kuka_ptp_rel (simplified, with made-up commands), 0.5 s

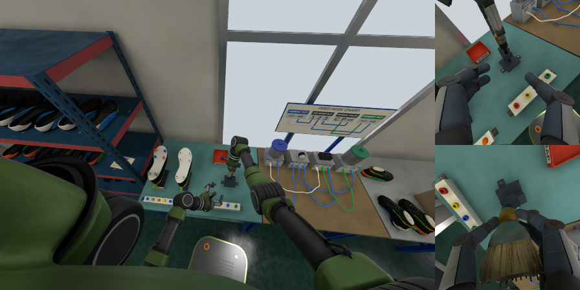R joints -26 38 42 24 -113 38, 546 52 177, 1 0 -100, 99 -16 0, 25, tips 0 -21 145, 12 21 146, -12 20 146. L joints 0 -32 117 49 -72 19, 390 102 211, 77 -28 -57, -52 -79 -32, 59, tips 0 39 146, 12 -37 146, -12 -37 146. Torso joints 825. Base. Camera 105 21 1023, 59 17 -79, 27 -96 0

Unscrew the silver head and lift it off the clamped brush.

R: PTP_REL {A1 -6.61, A2 -0.99, A3 1.96, A4 -36.91, A5 -0.03, A6 -58.00}
R: GRIP(9.8)
R: SET_index({index_x 0.0, index_y -0.2, index_z -1.1})
L: PTP_REL {A1 -0.02, A2 -0.09, A3 0.08, A4 0.01, A5 0.04, A6 -0.02}
L: GRIP(60.0)
